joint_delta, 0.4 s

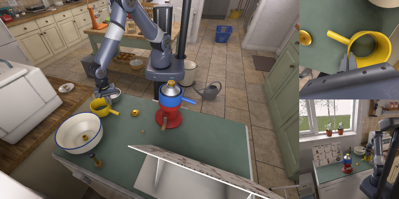R joints 36 49 85 0 46 120, 444 -280 68, 0 0 -100, 41 -91 0, 4. Torso joints 580. Base. Camera 991 58 645, -71 -12 -69, -12 99 -5

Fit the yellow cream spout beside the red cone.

R495466497500539404496
